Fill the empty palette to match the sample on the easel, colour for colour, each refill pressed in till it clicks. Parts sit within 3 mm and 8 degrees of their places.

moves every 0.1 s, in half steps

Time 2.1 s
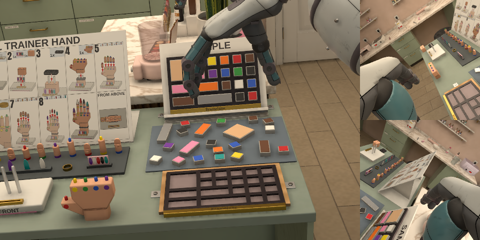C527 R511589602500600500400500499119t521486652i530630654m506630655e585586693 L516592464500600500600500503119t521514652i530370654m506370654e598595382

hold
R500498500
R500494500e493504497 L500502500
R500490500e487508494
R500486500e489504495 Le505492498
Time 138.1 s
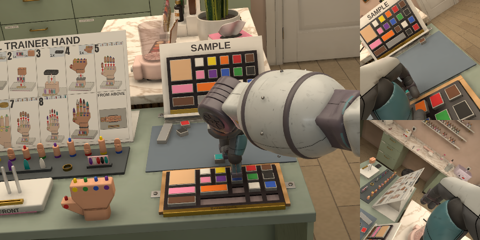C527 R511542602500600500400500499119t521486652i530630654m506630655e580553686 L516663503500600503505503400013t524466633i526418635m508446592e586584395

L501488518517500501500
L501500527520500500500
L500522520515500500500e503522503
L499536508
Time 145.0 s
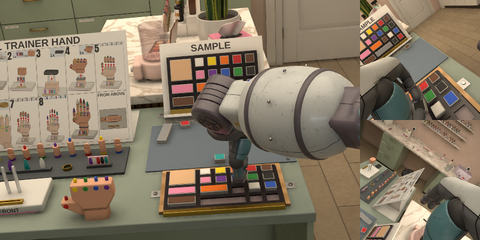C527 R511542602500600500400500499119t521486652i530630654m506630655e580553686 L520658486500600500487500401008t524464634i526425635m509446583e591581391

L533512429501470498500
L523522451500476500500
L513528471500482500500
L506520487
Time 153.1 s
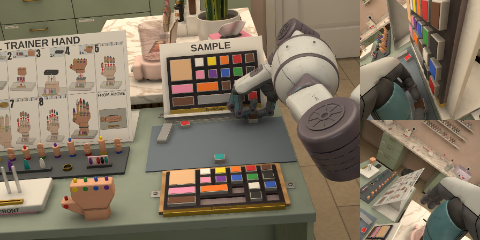C527 R511542602500600500400500499119t521486652i530630654m506630655e580553686 L534664565499600500600501501008t524463633i527424635m509446588e559619450

L499472493500508500500i500503499m500500496
L496464483500518500500t500497499m500500497e496464463
L491470466500526500500m500499497
L489482450501534498500
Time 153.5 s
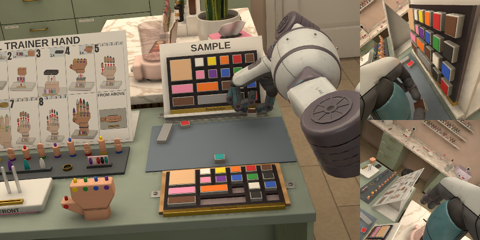C527 R511542602500600500400500499119t521486652i530630654m506630655e580553686 L532658560499600500599501486008t524463633i526424635m509445584e559612443

L487492435501536498500
L484494427501536498500e545458393
L483498425503536499500e551454393
L483498425503538499500e555454400
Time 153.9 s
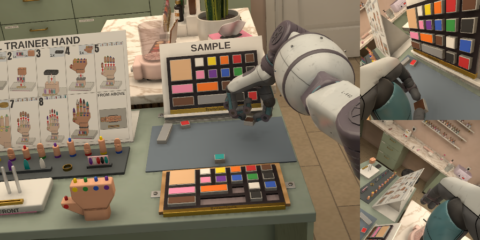C527 R511542602500600500400500499119t521486652i530630654m506630655e580553686 L529657545499600500591501460008t524463633i526424635m509445583e568604422

L485502424501538498500e558458407
L483498425501536498500e558456418
L483500425503536499500e556456426
L483502425503536499500
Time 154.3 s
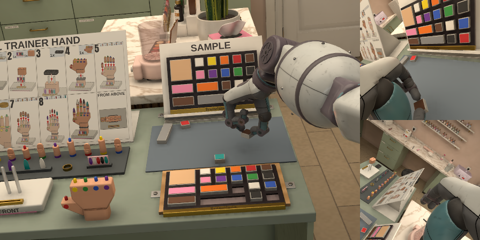C527 R511543602500600500400500499119t521486652i530630654m506630655e580553686 L526657529499600500577501436008t524463633i526424635m509445583e579594404

L483502425501536498500
L481500424501538498500
L481500424501538498500
L481500424501536498500
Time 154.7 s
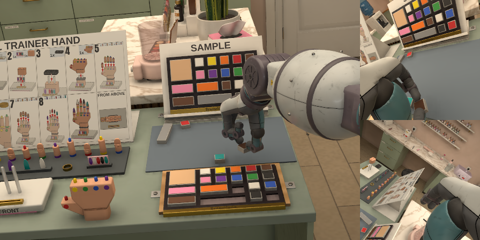C527 R511542602500600500400500499119t521486652i530630654m506630655e580553686 L522657513499600500556500417008t524463633i526424635m509445583e589586394

L481502424501536498500e532472472
L483504425501536498500e527480479
L482502427501536498500e522490484
L482506427501536498500e518498488
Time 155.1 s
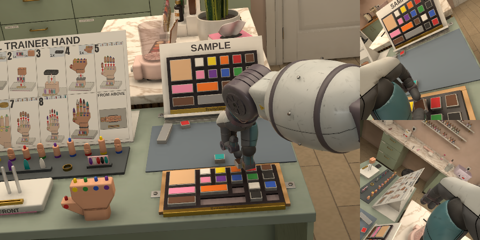C527 R511543602500600500400500499119t521486652i530630654m506630655e580553686 L518657497499600500531500405008t524463633i526424635m509445583e596582388

L483510434500536500500
L485514443498536499500
L492524459499530497500
L493528475499522497500
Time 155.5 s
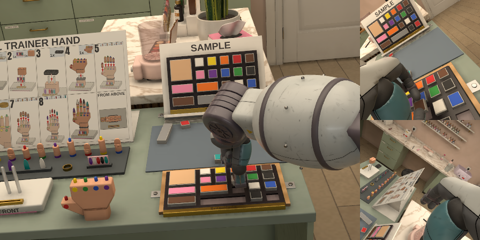C527 R511542602500600500400500499119t521486652i530630654m506630655e580553686 L516661486500600500508500400008t524463633i526424635m509445583e597584388

L497522488498512499500
hold
hold
hold
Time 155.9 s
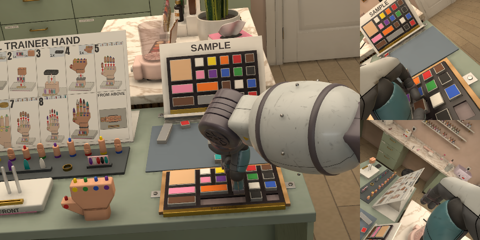C527 R511542602500600500400500499119t521486652i530630654m506630655e580553686 L516663485500600500504500400008t524463633i526424635m509445583e596585389

hold
L502502501
L502504501
L500506500
L500508500
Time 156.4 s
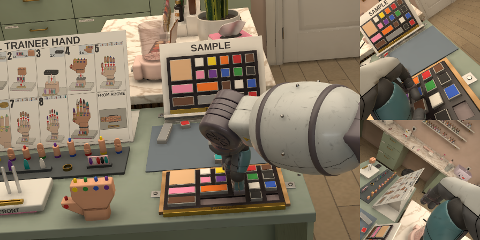C527 R511542602500600500400500499119t521486652i530630654m506630655e580553686 L516663485500600500504500400008t524463633i526424635m509445583e596586389

Lt500499500i500501500
Lt500501500i500499500
hold
Lt500501500i500498500
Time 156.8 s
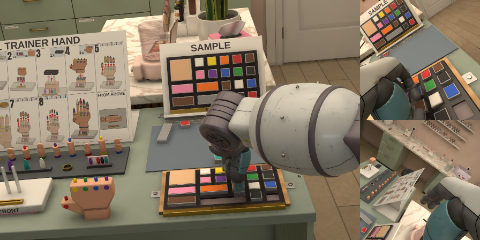C527 R511542602500600500400500499119t521486652i530630654m506630655e580553686 L516664485500600500504500400009t524464633i526424635m509445583e596586389

Lt500502500
Lt500504500i499496500
Lt500503500i499495500
Lt500501500i499495500
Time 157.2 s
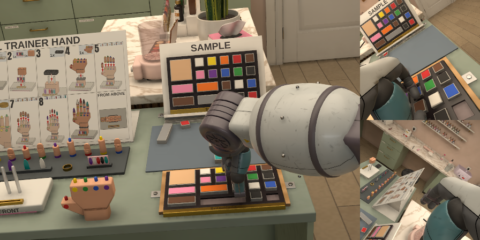C527 R511542602500600500400500499119t521486652i530630654m506630655e580553686 L516664485500600500504500400014t524468633i526420635m509445583e596586389

Li499496501
hold
L499492502506500501500
L499486506513500501500
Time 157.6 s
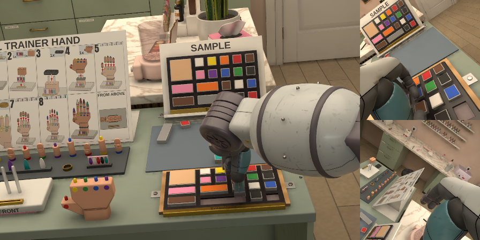C527 R511543602500600500400500499119t521486652i530630654m506630655e580553686 L516663486500600503504503400015t524467633i526417636m509445583e597586389

L499488517517498501500t500499500m500501503
L500498526520500500500i500501500m500501506
L500520520513500499500m500500507e498516504
L499536508m500500506e496512505
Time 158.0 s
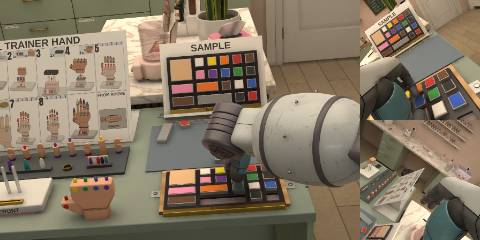C527 R511542602500600500400500499119t521486652i530630654m506630655e580553686 L516664490500599513505513401013t524466632i526418636m509446589e598589389

L499528502m500500504
Lt500500502
hold
hold
